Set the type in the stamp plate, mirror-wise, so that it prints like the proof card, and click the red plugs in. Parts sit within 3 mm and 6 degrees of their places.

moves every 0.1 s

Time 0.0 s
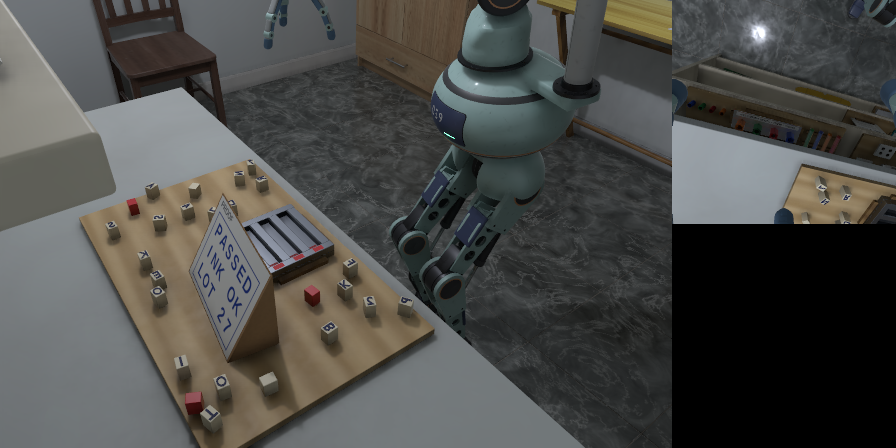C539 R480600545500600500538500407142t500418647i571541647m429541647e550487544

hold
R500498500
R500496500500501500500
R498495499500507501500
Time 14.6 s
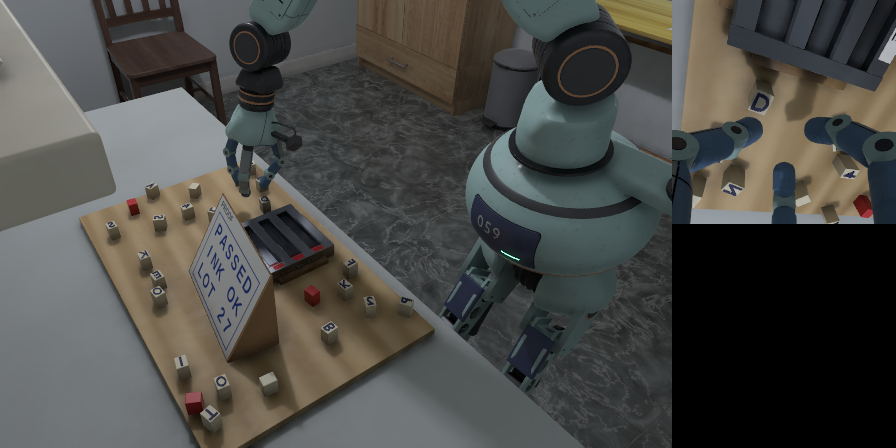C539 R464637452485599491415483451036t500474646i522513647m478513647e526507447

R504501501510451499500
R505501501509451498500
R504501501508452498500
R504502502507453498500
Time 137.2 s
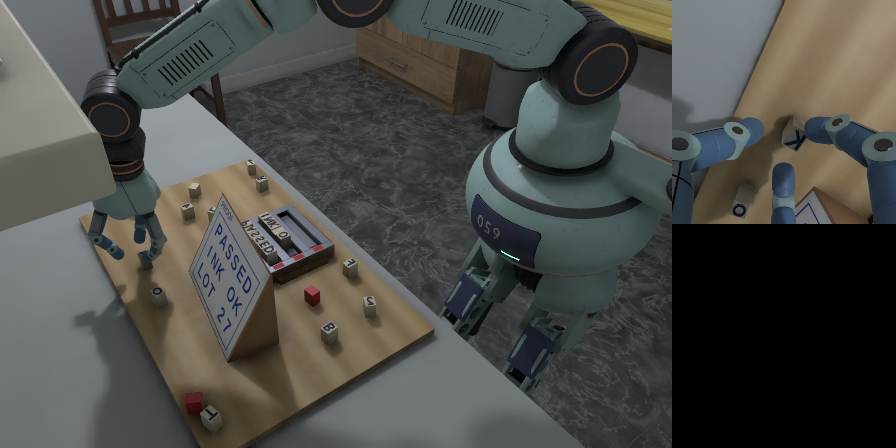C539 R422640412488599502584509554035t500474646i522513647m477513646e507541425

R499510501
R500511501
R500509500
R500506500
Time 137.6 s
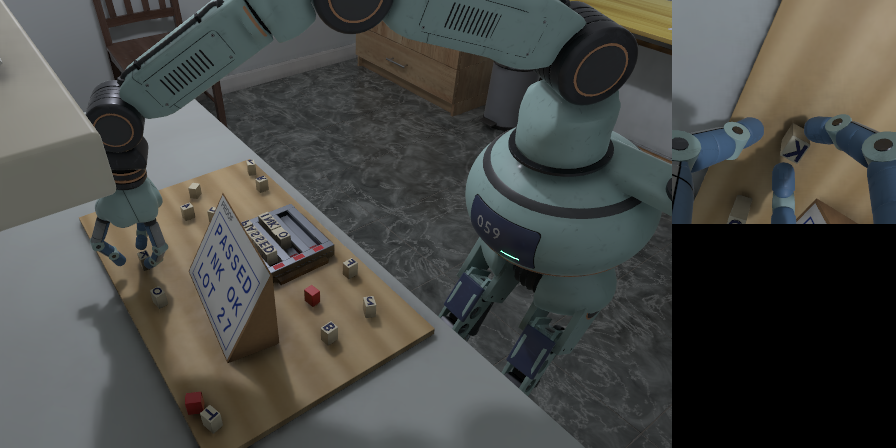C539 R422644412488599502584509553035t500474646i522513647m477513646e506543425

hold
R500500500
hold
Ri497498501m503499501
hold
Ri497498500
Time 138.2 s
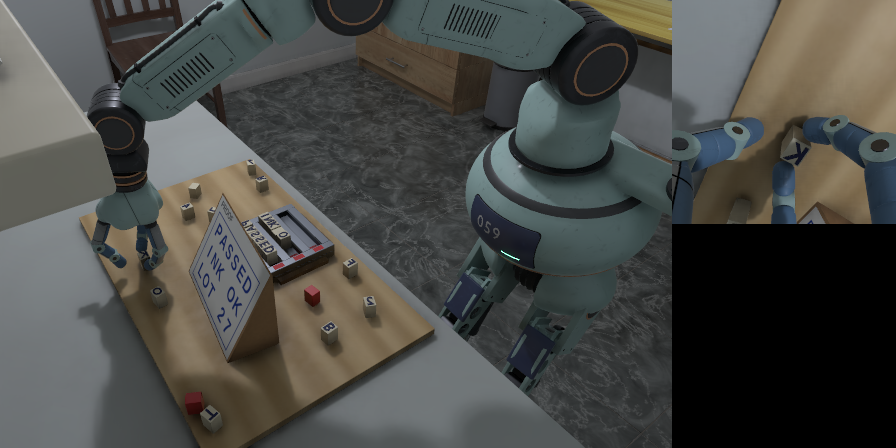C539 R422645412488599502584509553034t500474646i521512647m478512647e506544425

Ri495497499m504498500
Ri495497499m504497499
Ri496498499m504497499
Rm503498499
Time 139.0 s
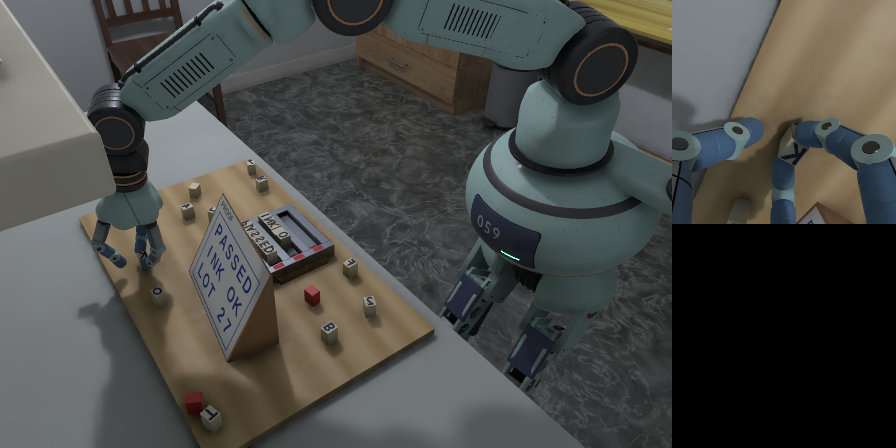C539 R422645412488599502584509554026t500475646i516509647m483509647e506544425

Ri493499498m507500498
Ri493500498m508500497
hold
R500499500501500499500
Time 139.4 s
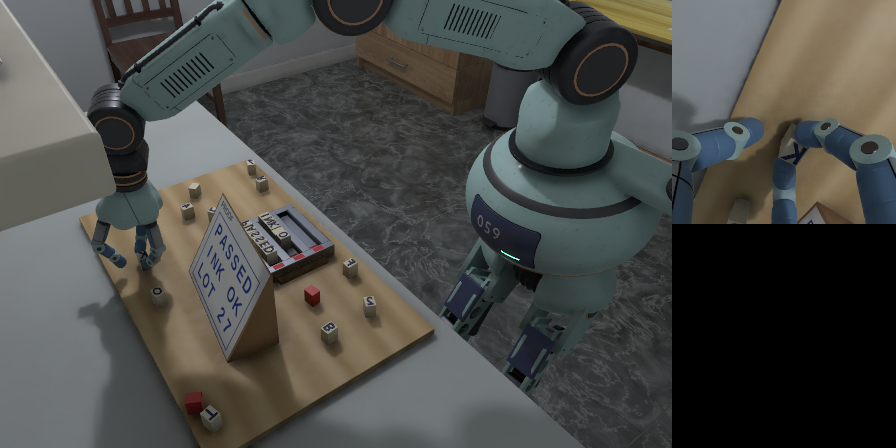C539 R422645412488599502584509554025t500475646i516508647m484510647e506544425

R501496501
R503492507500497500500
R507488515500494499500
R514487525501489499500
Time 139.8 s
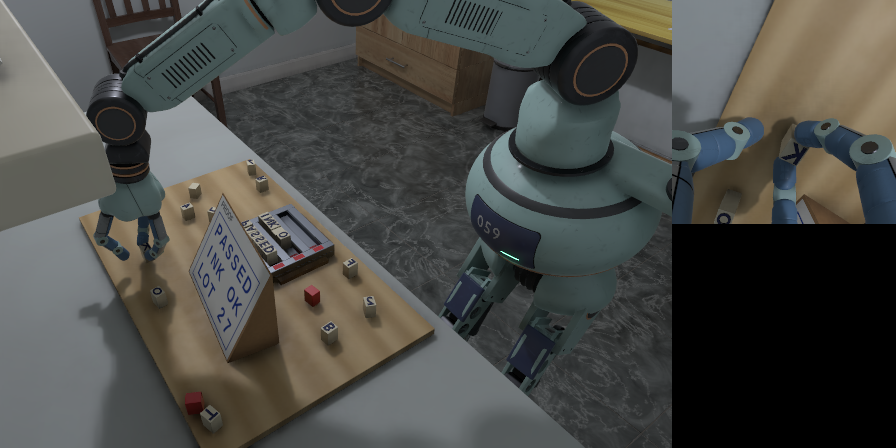C539 R423641415489599502582508557025t500475646i516509647m484510647e507540427

R520489534501484498500
R527489540501478498500
R533490543500473498500
R540489539500469497500
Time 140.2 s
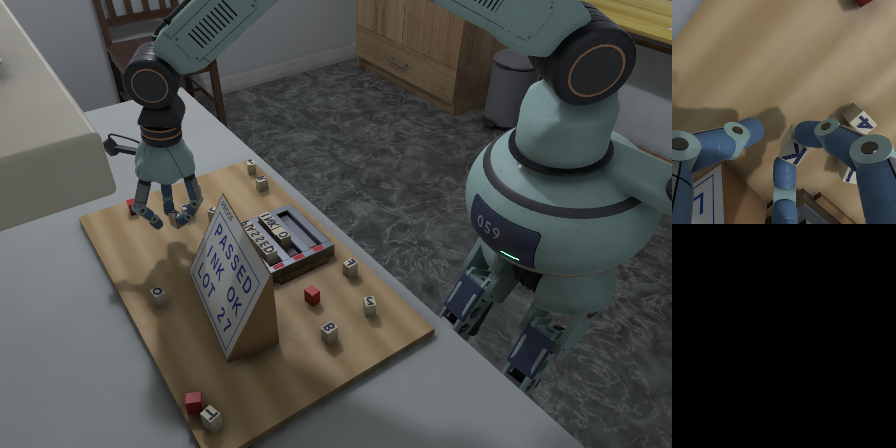C539 R435637432490600500559506580025t500475646i516509647m484510647e512526435

R546489533501464497500
R551489518501461498500
R554490504500459498500
R552492487499461498500
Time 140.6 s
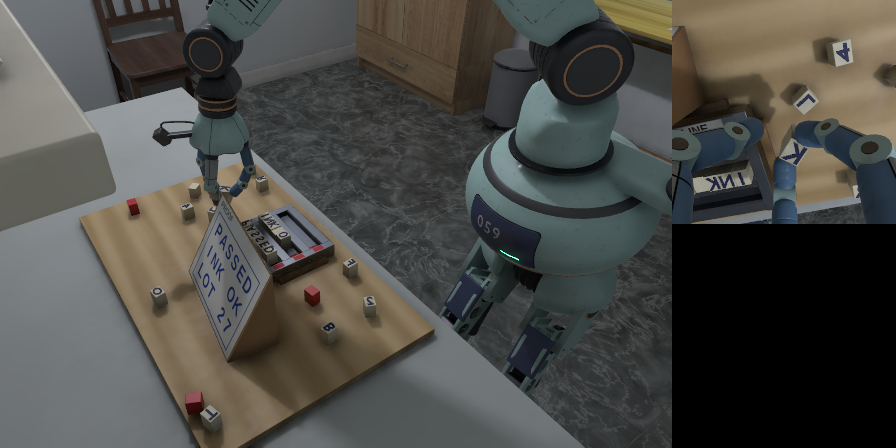C539 R457632441494600496507505600025t500475646i516509647m484510647e523510440

R550494474499464498500
R545496465499468498500
R538499462499473499500
R530503463498478499500
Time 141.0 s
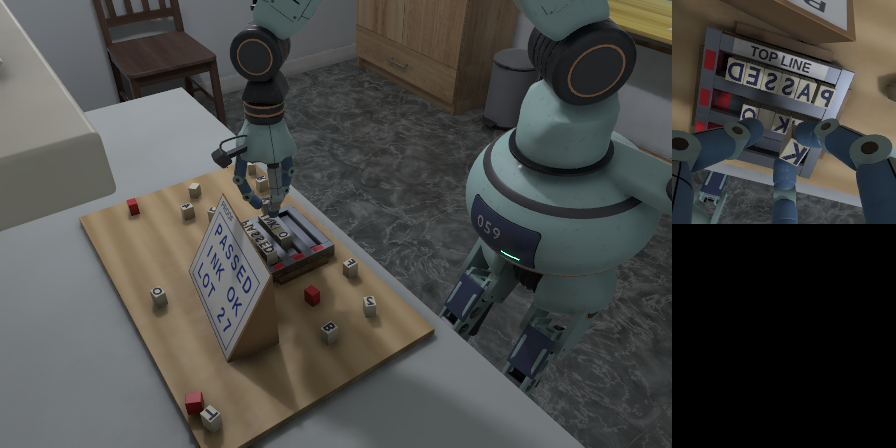C539 R477630427498600492459506591025t500475646i516509647m484510647e534501434

R523507469498483499500
R515512478499489499500
R509516486499494500500
R504513494
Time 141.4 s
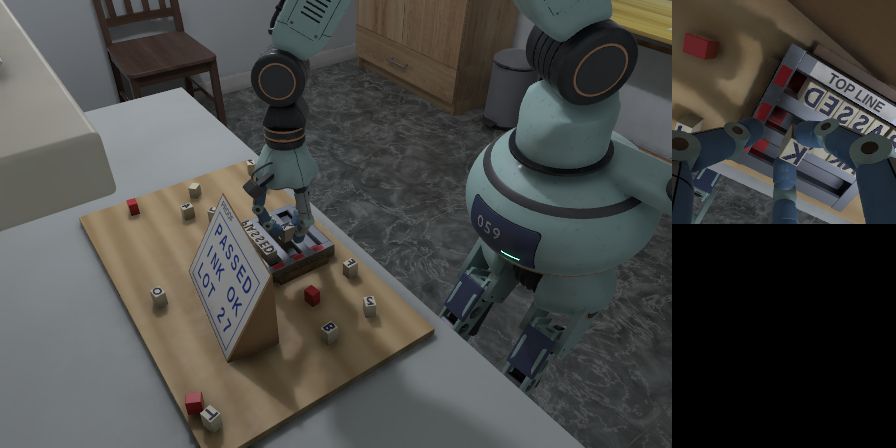C539 R485635417500600490443508582025t500475646i516509647m484510647e534502430

R501509498
R500505500
hold
hold
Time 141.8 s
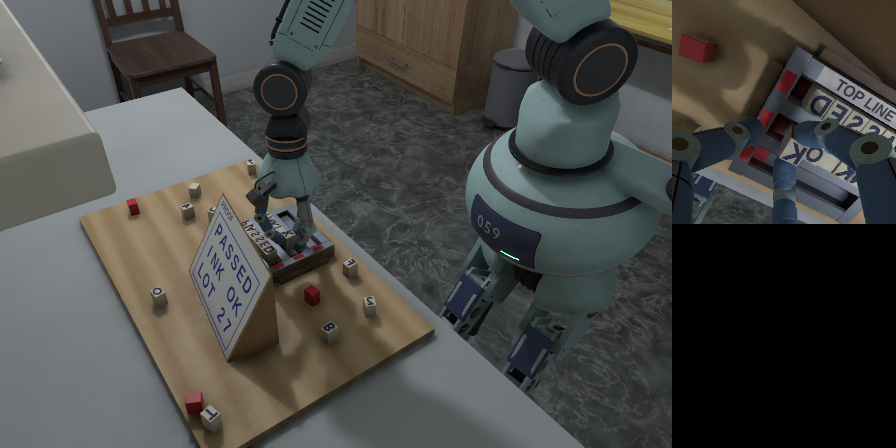C539 R485638417500599490443508582025t500475646i516509647m484510647e533503429

R500500500500500499500
R500501500500501498500
R499503500500503497500
R499504500
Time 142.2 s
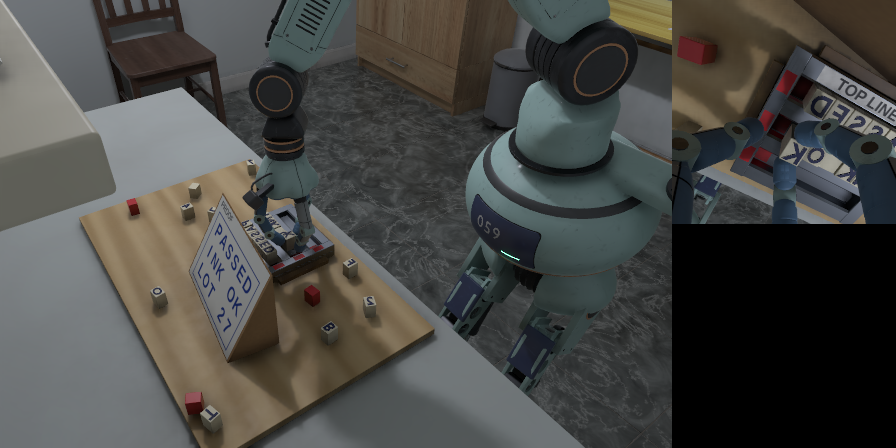C539 R485638417502599490445510583025t500475646i516509647m484510647e531504429

R499504501
R500504501
R499504502
R499503502
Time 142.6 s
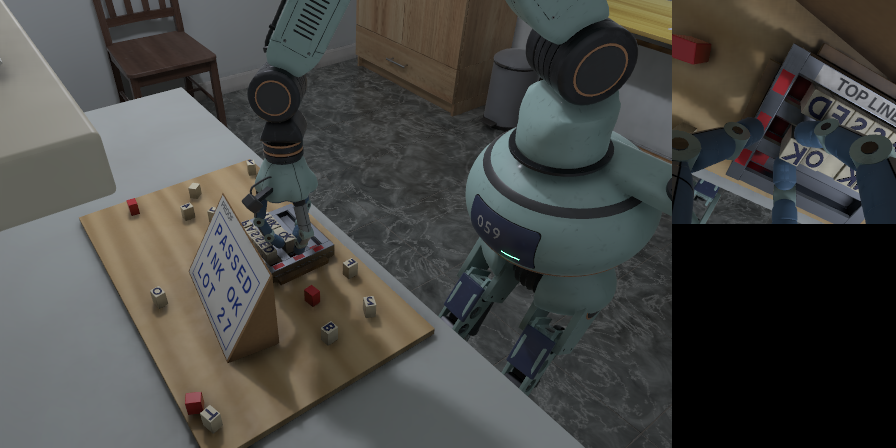C539 R484640417503599490445510583025t500475646i516509647m484510647e530505429

R499502501
R500502501
R500502500
R500502500
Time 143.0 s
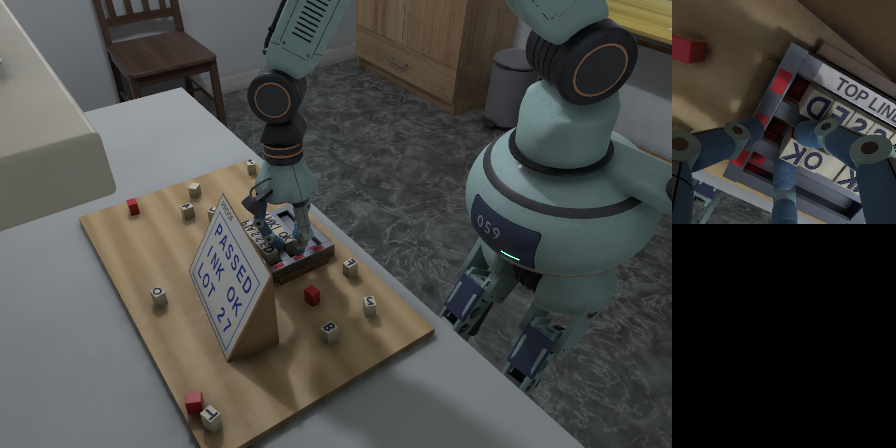C539 R484641417503599490445510583025t500475646i516509647m484510647e529506429

hold
hold
hold
Ri503502499m497502499
hold
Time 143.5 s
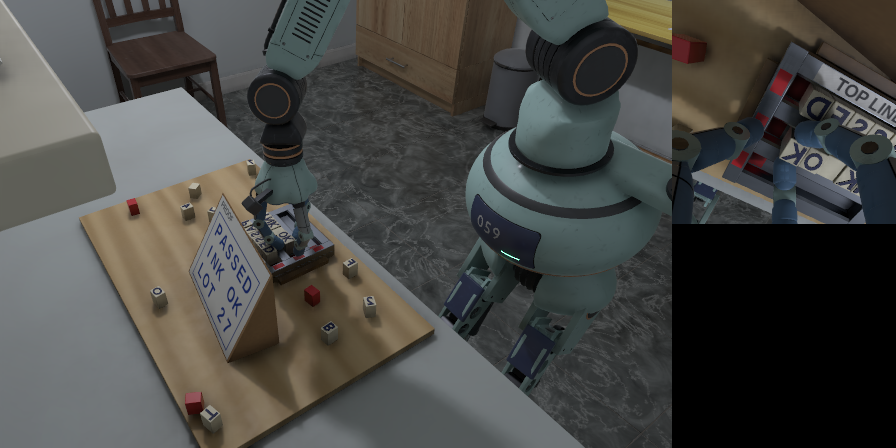C539 R484641418503599490445510583026t500475646i516509647m484510647e529506429

hold
Ri503502500m496502500
Ri505502501m497502501
Ri506503501m498501501
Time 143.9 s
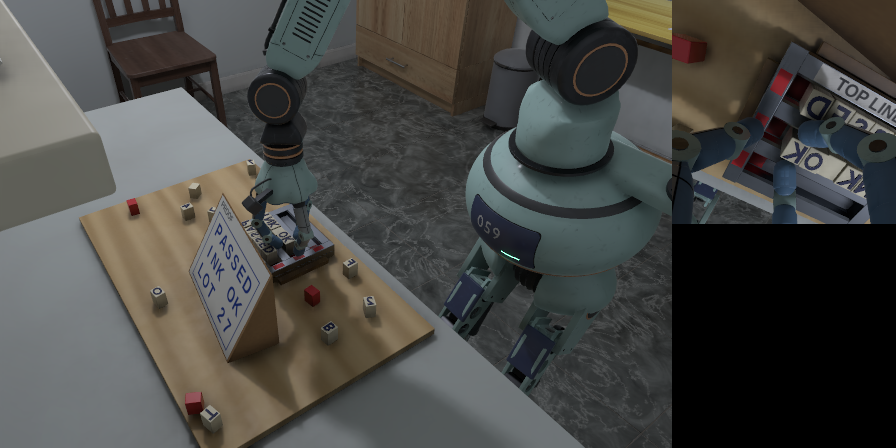C539 R484641418503599490445510583031t500475646i518510646m480513647e529506429

Ri507503502
Ri507503502
Ri508503502
Ri508502502
hold
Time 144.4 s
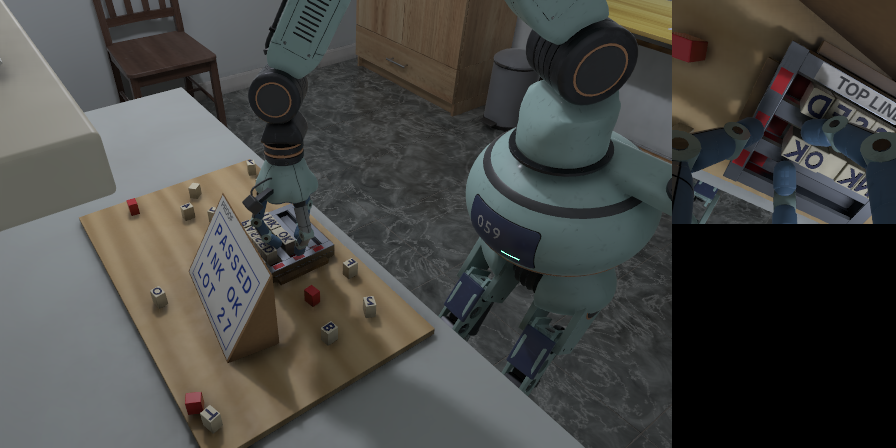C539 R485641418503599490445510583033t500475646i520511646m479513647e529506429

hold
hold
hold
Ri508501502
R499500499i502502501m499500499
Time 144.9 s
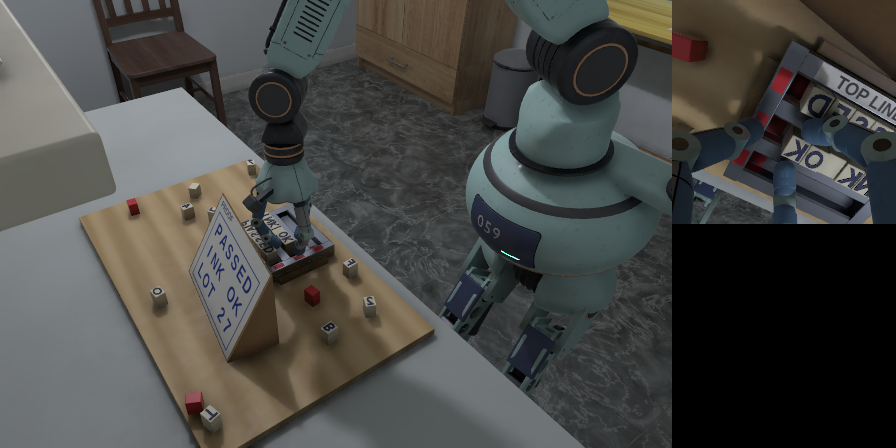C539 R485641418502599490445510583033t500475646i521511646m479513647e529506429

R499499499i503502501
R499496499
R499492500i504502501
R499488500
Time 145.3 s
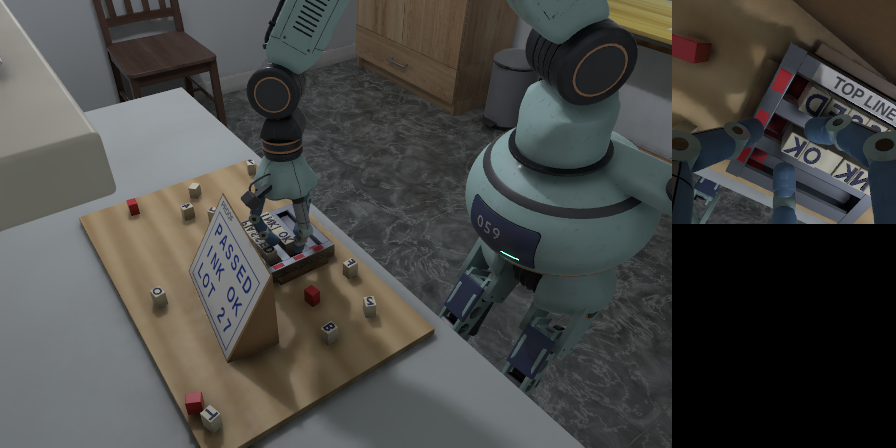C539 R484638417503599490445510583036t500475646i523513647m478513646e531505429

R499482500500498500500i501501500
R497479502500492501500i499500500
R493479504500480502500i499499500
R491484507501469503500
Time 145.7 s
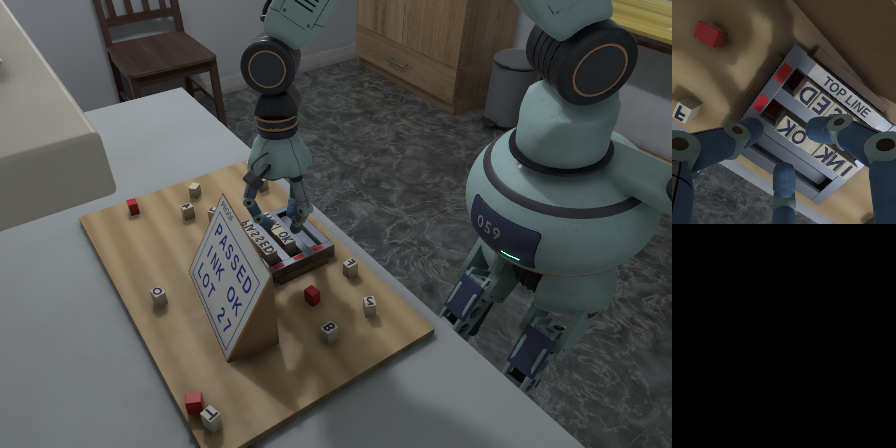C539 R482630419502600490428508569036t500474646i523513647m478513646e535501431

R488490510501461503500
R486496511501456503500
R484500512502455504500
R484502513502456504500
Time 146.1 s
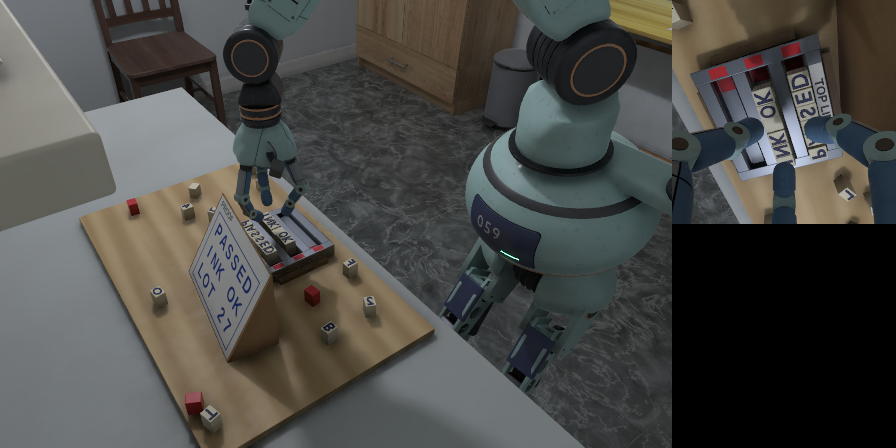C539 R477628423502600493402503520035t500474646i523513647m478513646e534502432

R483503514502455503500
R481505515502455503500
R479506516502455502500
R477508518502455502500
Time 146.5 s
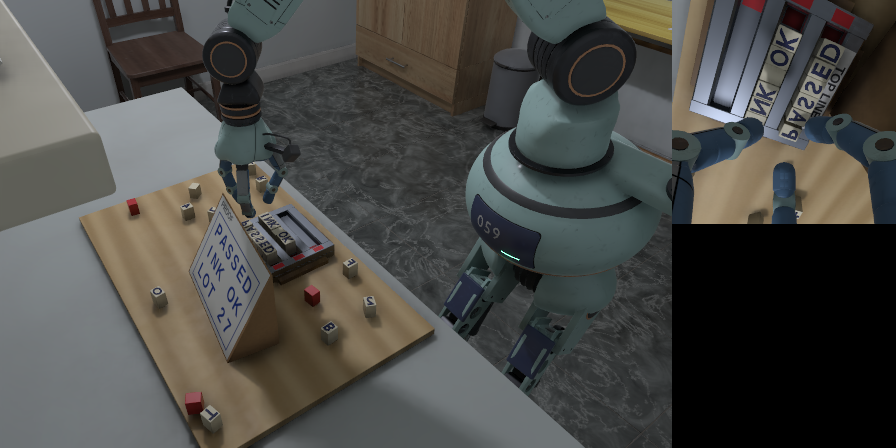C539 R468630430502600497412500453035t500474646i523513647m478513646e528506434

R473510522502456502500
R471511524502461502500
R471512524502470501500
R474512521501480501500
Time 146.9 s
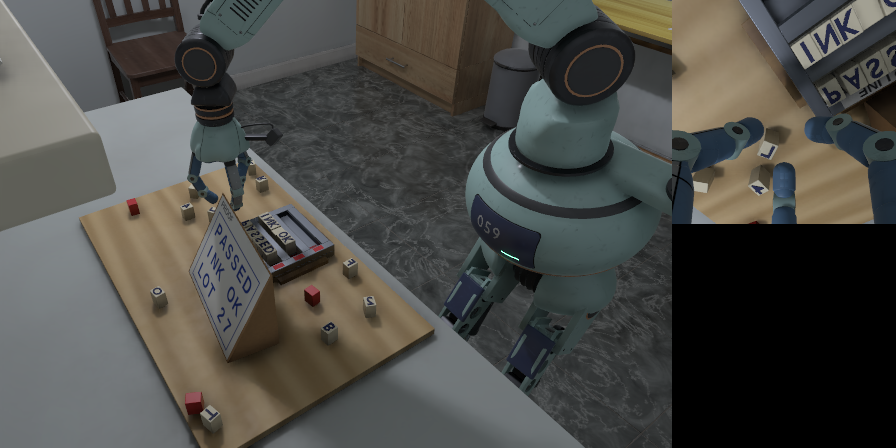C539 R454635441501600500455500411035t500474646i523513647m478513646e520514439

R478511517501489501500
R485510512501495501500
R492508507
R497505503500500500500
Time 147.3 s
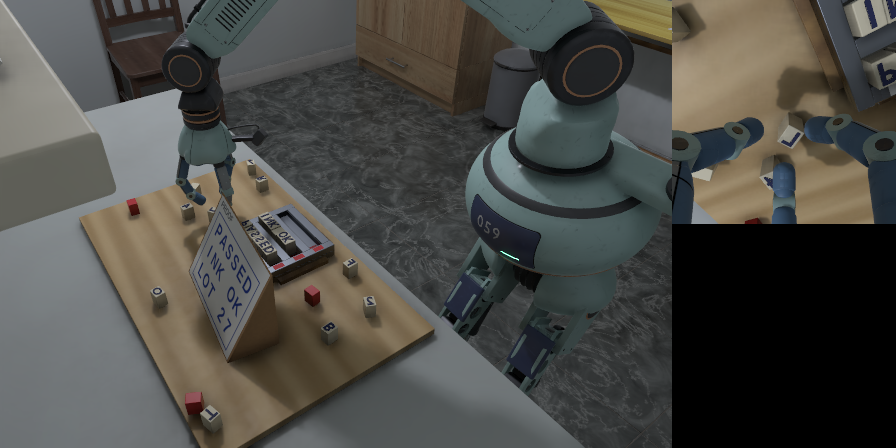C539 R449639445500600500462501408035t500474646i523513647m478513646e515521441

hold
R500501500
hold
hold
R499505500
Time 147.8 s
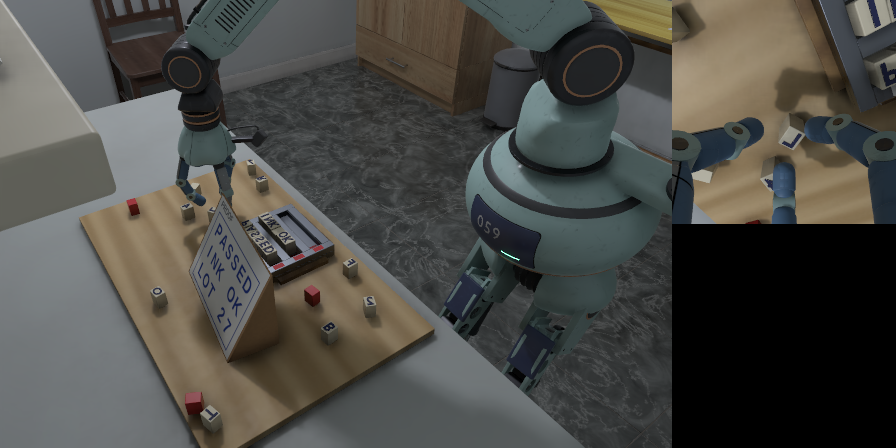C539 R448640446500600500462501408035t500474646i523513647m478513646e515521441

R499510501500501501500
R499512501
R500509501
R500505500
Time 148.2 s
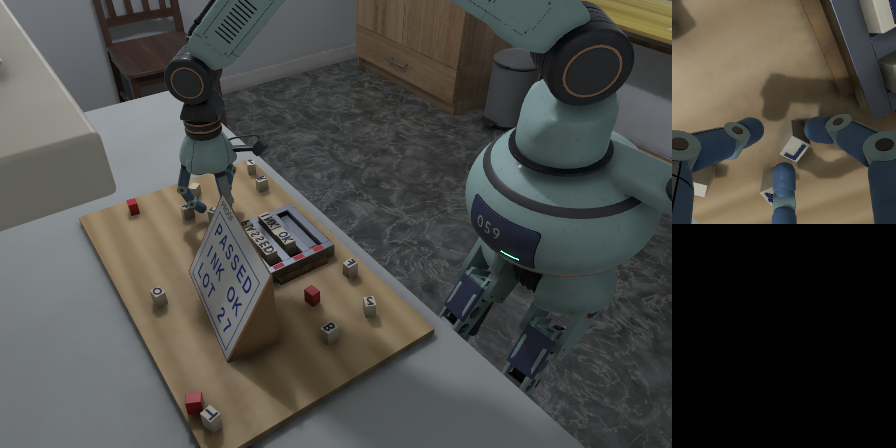C539 R448644446500600500461500408035t500474646i523513647m478513646e513524442

R500502500
hold
hold
Rt500512500i489494500m510494500
hold
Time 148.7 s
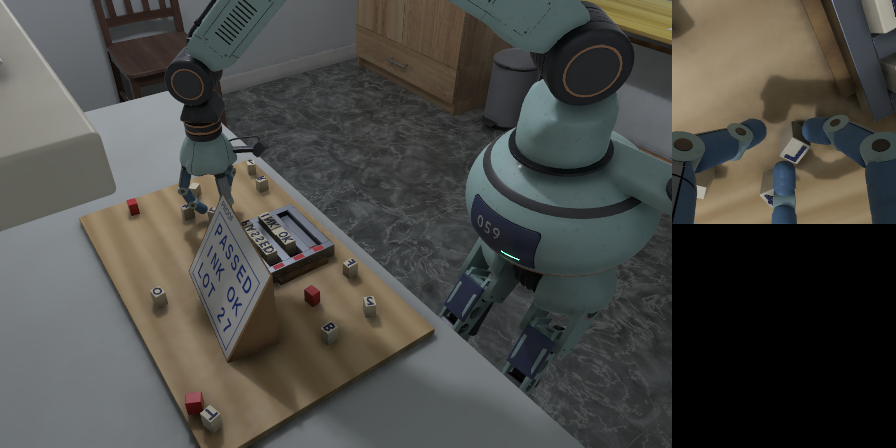C539 R448645446500600500461500408026t500480647i519511647m482511647e513524442

Rt500512500i489494500m510494500
Rt500501499i496498498m503498498
Rt500501498i492497495m507497496
Rt500504496i488495492m511495493
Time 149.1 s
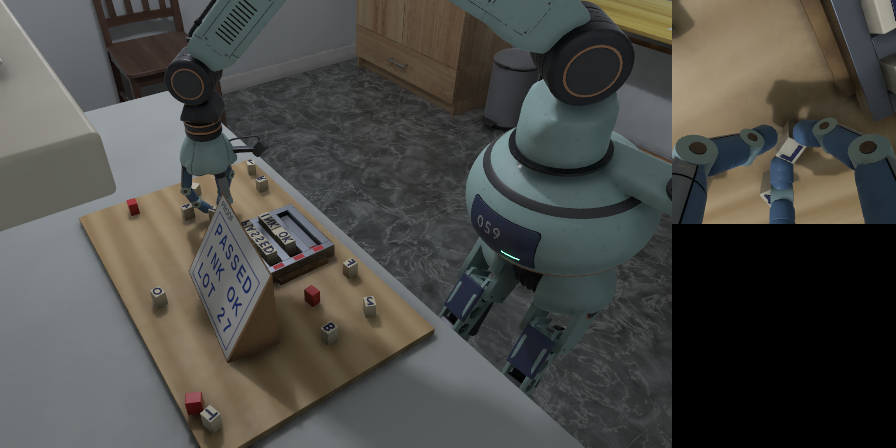C539 R448645446500600500461500408016t500486645i516507647m484507646e513524442

Rt500506496i487494492m513495493
hold
Rt500502499i488497494
hold
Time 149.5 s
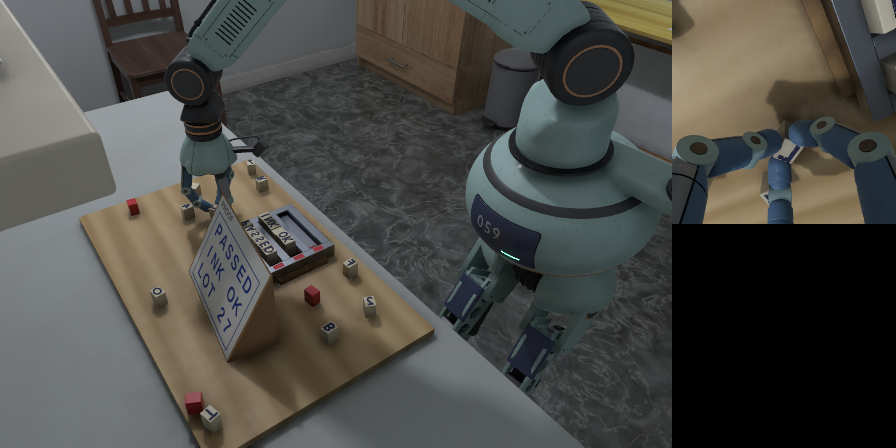C539 R448645446500600500461500408013t500490643i515504645m484505645e513524442

hold
hold
R501499500499500500500i488498495
R501497501
R502493500500504500500
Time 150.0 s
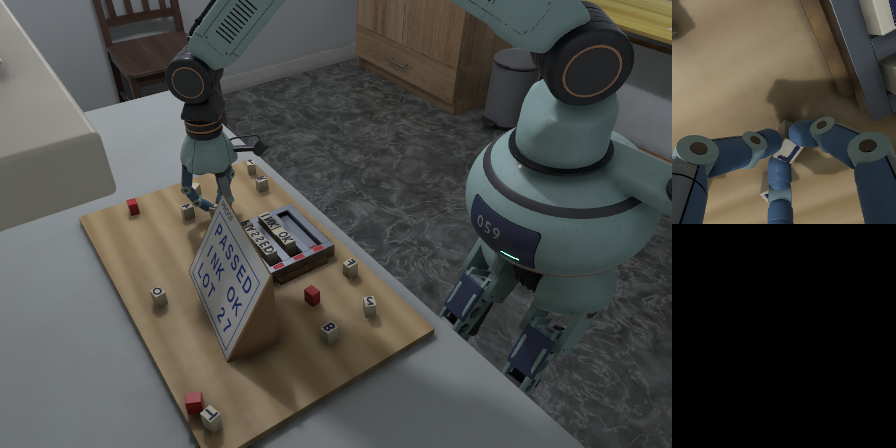C539 R448644446500600500461500408013t500489643i515504645m484505645e513524442

R506488499500510500500
R511485497500518500500
R515487497500527500500
R519489496500536500500
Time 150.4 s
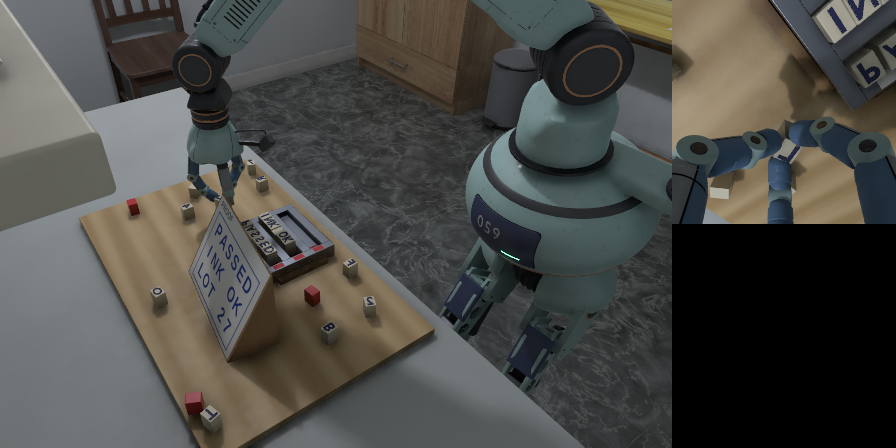C539 R453639445499600500438499422013t500489643i515504645m484505645e517518441

R522489495500543501500
R524490494501545501500
R525491494500547501500
R524492495500546501500i487499494
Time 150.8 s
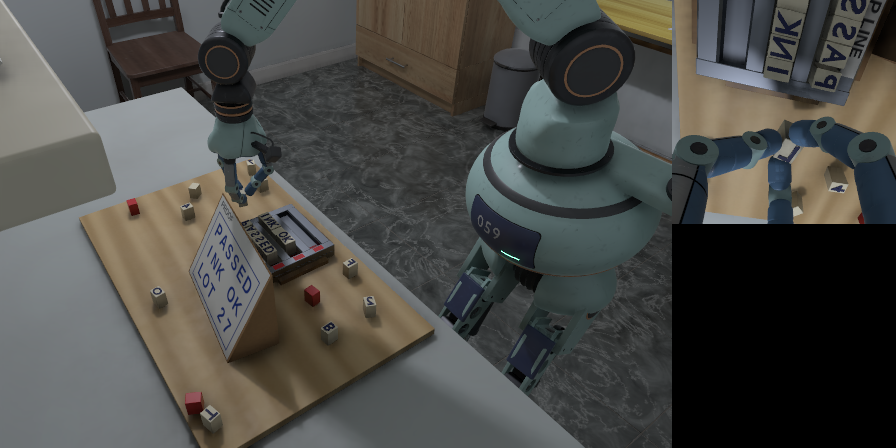C539 R463634443498600502403498478013t500489643i515504645m484505645e525509439

R525493495500547501500
R524494494500546502500
R523495495499545502500
R522497495499542502500
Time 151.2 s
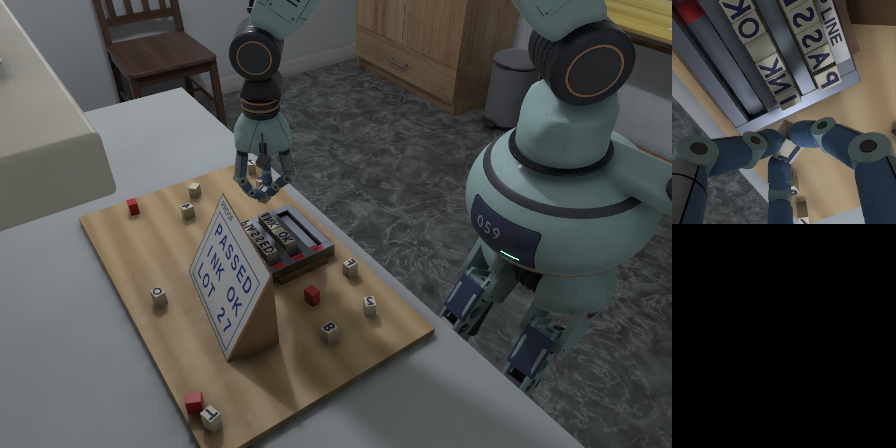C539 R474631441496600503411495546013t500490643i515505645m484505645e532502437

R519501496500536501500
R514507497500528501500
R509514498499519501500
R506516498499511500500
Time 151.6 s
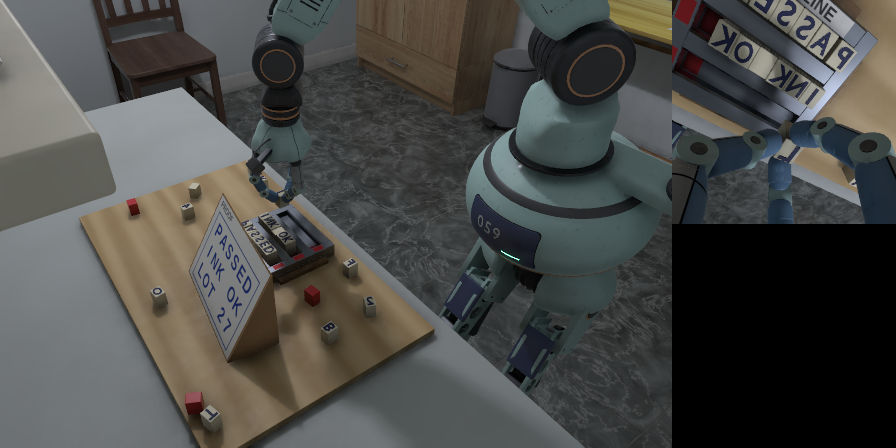C539 R480634439496600504439494579013t500490643i515505645m484505645e533501436

R502512499500504500500
R501507500
R500503500
hold
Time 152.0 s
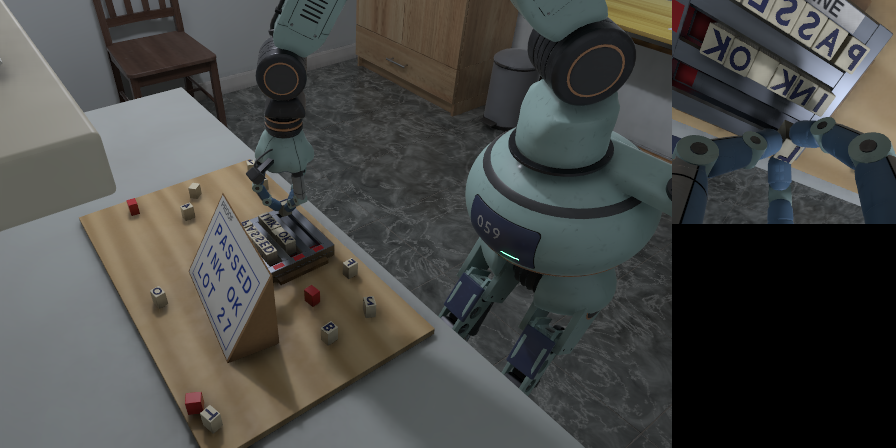C539 R481638439496600505442494581013t500490643i515505645m484505645e531503436

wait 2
R499501500
R499503500
R499504501
R499504501
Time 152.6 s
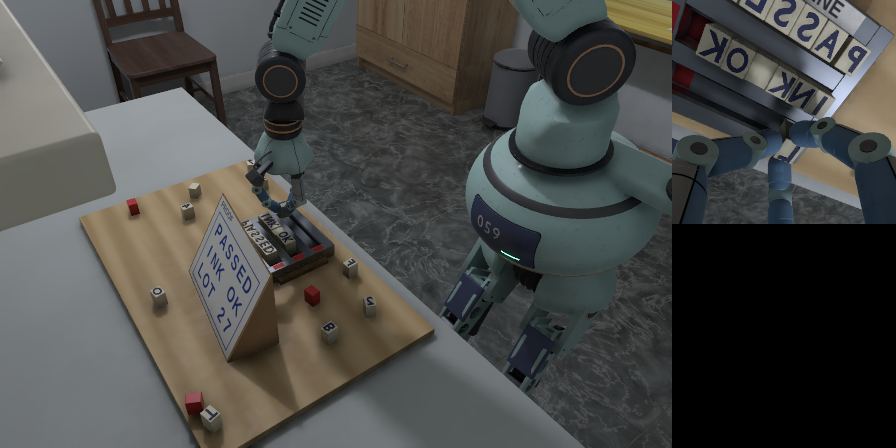C539 R481639439496600505442494581013t500490643i515505645m484505645e530504436

R499504501
R499504502m513498494
R499504502
R498504501i488498495
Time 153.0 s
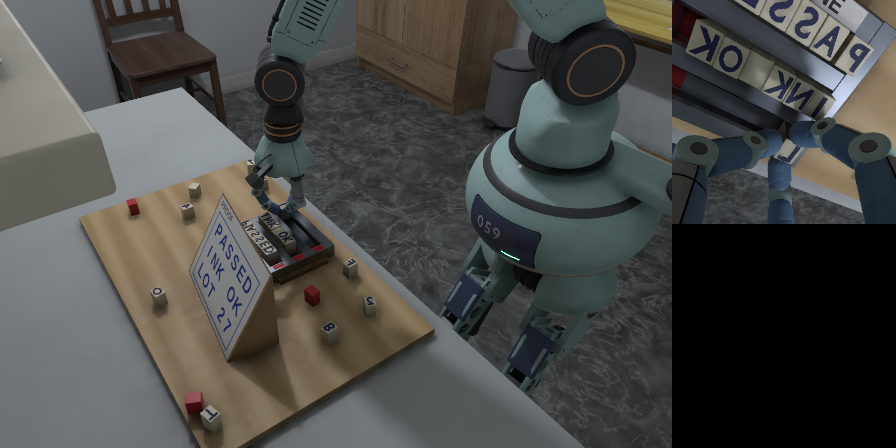C539 R480641440497600505442494581013t500490643i515505645m484505645e529505436

R499504501
hold
R500501500
hold
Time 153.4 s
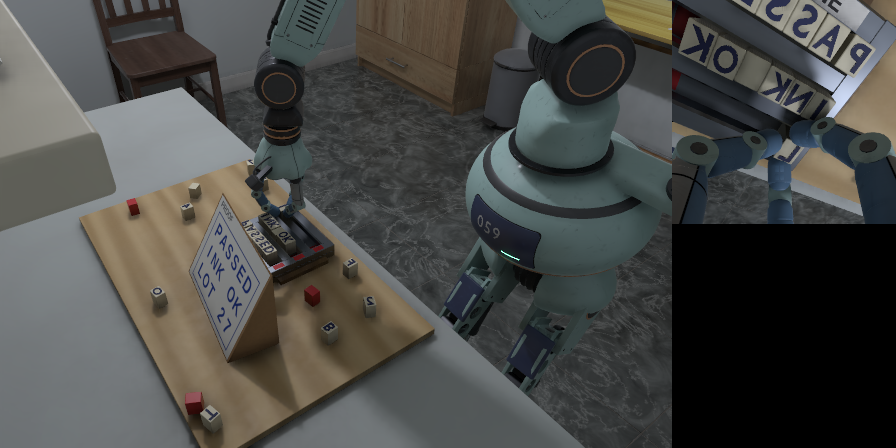C539 R480642440496600505442494581013t500490643i515505645m484505645e528506436

hold
Rt500501500i490498496m510498496
Ri497500499m503500499
Rt500499500i501501500m499501500
Rt500497500i503502500m497502500
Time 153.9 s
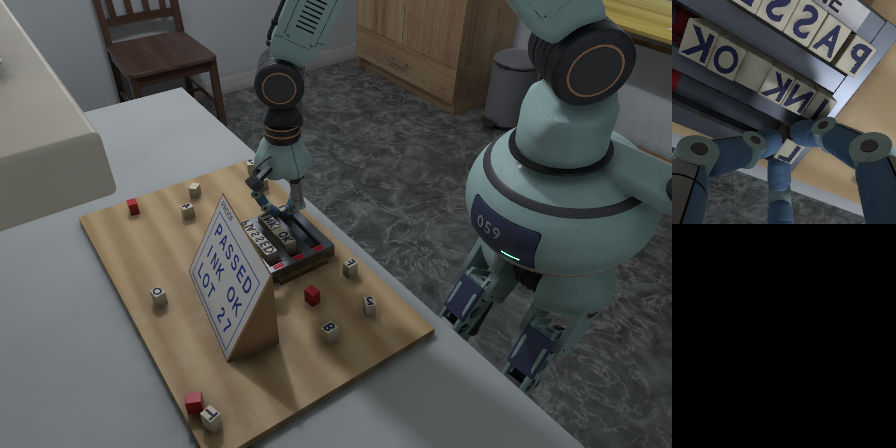C539 R480642440496600505442494581015t500489643i516505645m482506646e528506436

Rt500494500i504503500m496502500
Rt500490502i507506501m494506501
Rt500490503i508507502m496506501
Rt500492503i509508502m498505501
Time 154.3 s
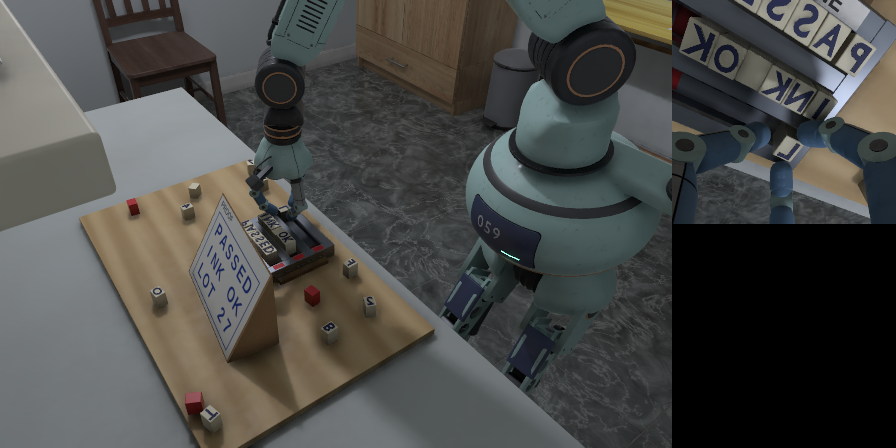C539 R480642440496600505442494581029t500479646i518510645m477511646e528506436

R499501500t500495501i509507502
Ri509506502
R499500499t500498500i509503502
R500496499
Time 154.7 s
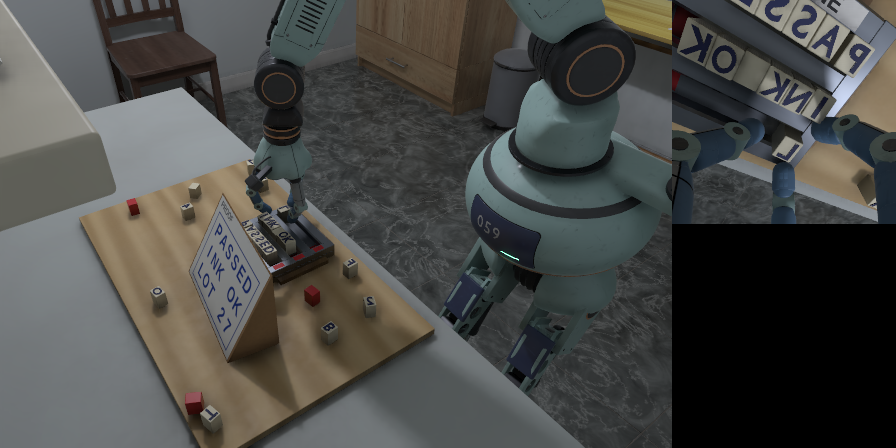C539 R480642440496600505442494581038t500475646i525517647m477513647e528506436

R499491500i504499501
R495486500500495499500i502498501
R488484500501488499500i497497500
R478489500501477499500i495497499
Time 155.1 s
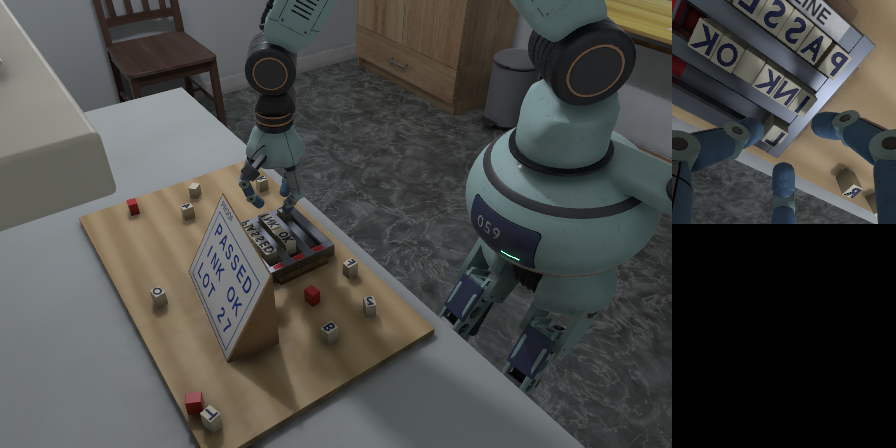C539 R476636440497600505432494573039t500474646i527515648m477513647e530504436

R468494498500467498500i495498499
R460496495500459497500
R456498492500454498500i498499500
R455499486500452498500
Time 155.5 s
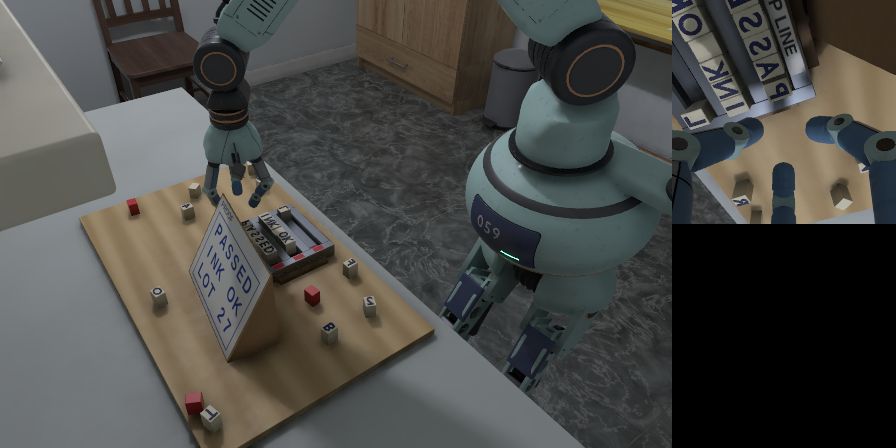C539 R458634437498600503401498517036t500474646i523513647m477513647e524511436

R456500479500452498500
R458501467499453499500
R461502456499455499500
R470502449499464500500
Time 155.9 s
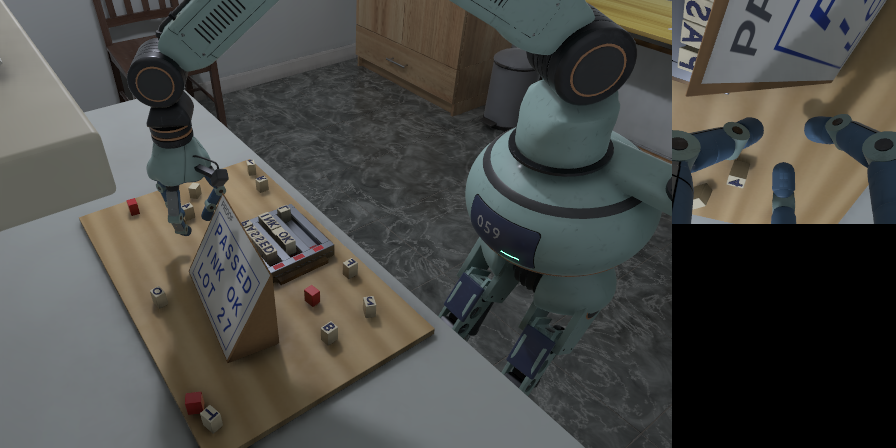C539 R441635421500600501413501451036t500474646i522513647m477513647e514524431

R479503445499474500500
R489504449499484500500
R496505455499491501500
R499506465500496501500
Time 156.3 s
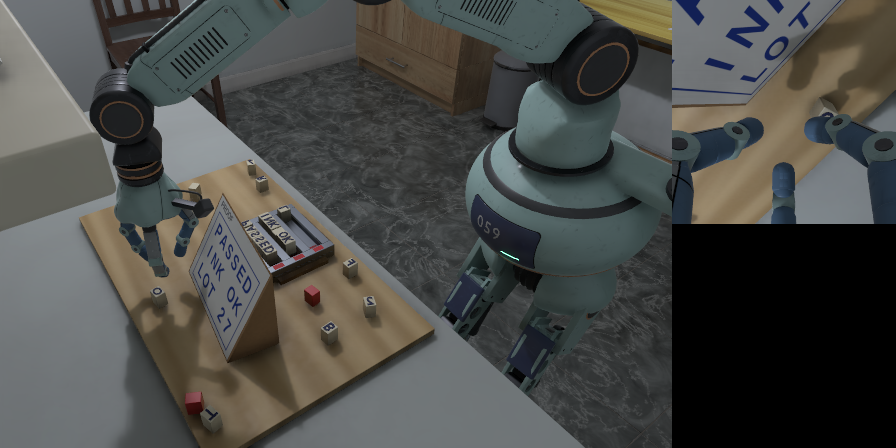C539 R437636400500600500426500433036t500474646i522513647m477513647e511533421

R501507475
R500507486
R500507494499500500500
R500505499
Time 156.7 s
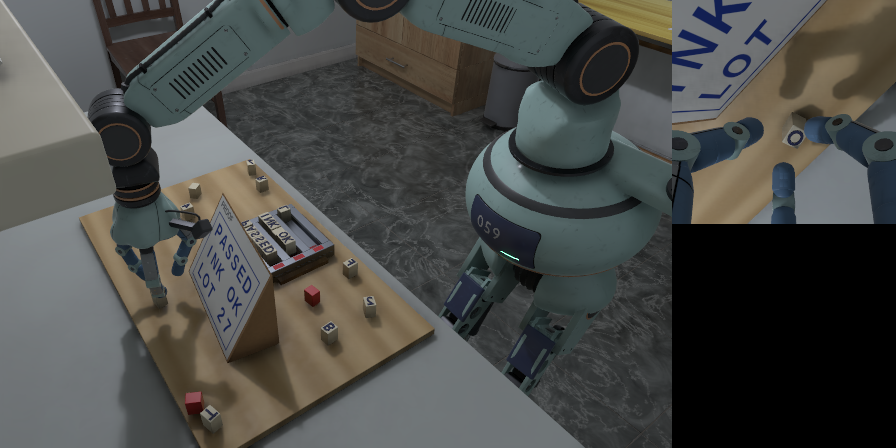C539 R437640394500600500426500433036t500474646i522513647m477513647e511537417

hold
hold
hold
hold
R499505500500498500500
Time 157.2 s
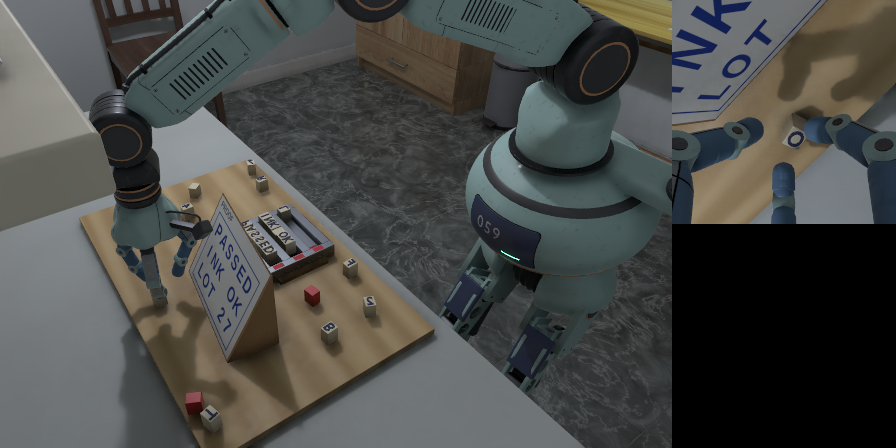C539 R437640394500600500426500432036t500474646i522513647m477513647e511537417

R498510500500497500500
R499511500500498500500
R500509500500499500500
R500505500
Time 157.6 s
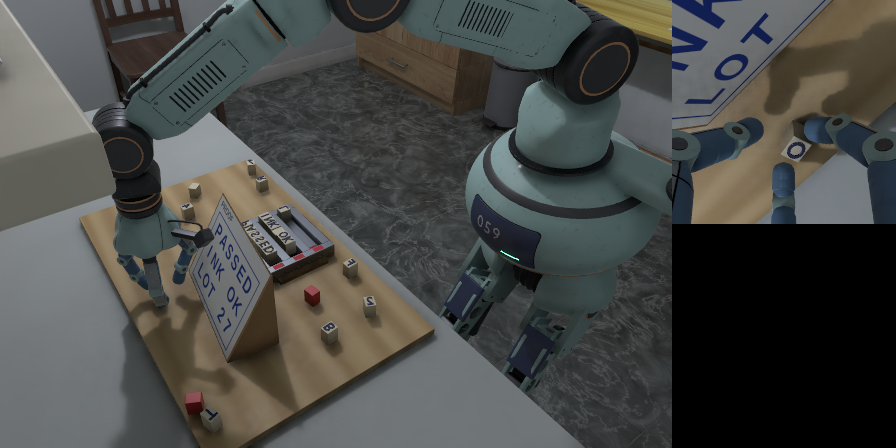C539 R437644394500600500428500430036t500474646i522513647m477513647e510540417

hold
hold
Rt500505500i494497500m505497500
Rt500511500i489494500m511494500
Rt500511500i489494500m511494500
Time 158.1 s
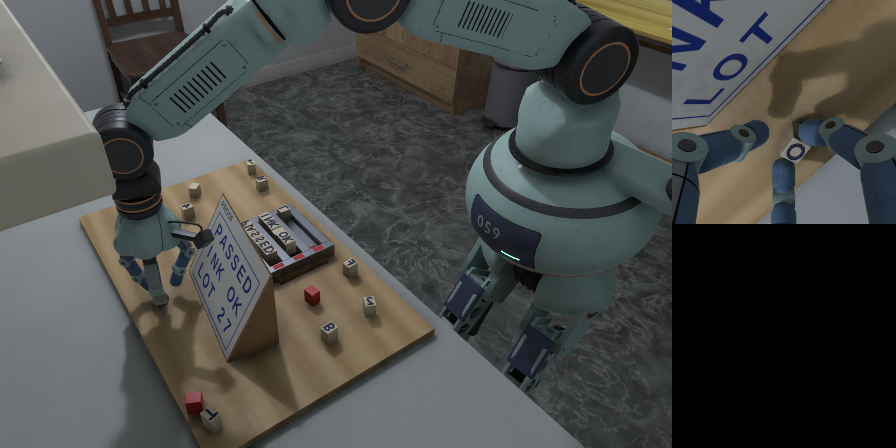C539 R437644394500600500428500430022t500481646i517510647m483509647e510540417

Rt500502500i497498499m503499499
R500501500t500501498i494497496m505498496
Rt500503497i489495493m510496494
Rt500507496i487494492m513494493
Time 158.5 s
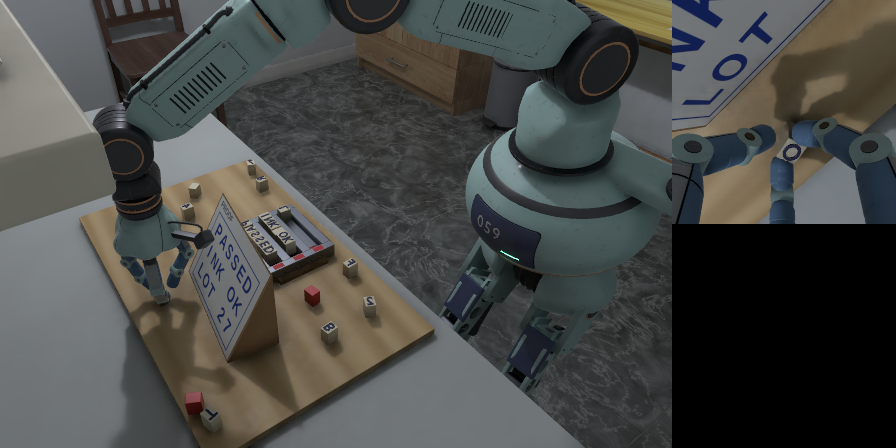C539 R437645394500600500428500430016t500485644i516506646m484507646e509540417

Rm512495494
Ri488497494
Rt500501500i488498495
hold
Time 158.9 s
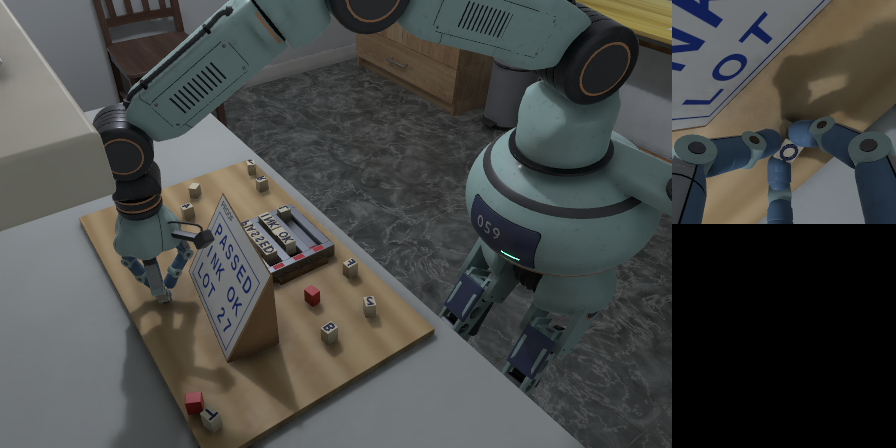C539 R437645394500600500428500430013t500489643i515504645m484505645e509540417

hold
hold
R500498500
R500496501500500499500
R499493507500503499500
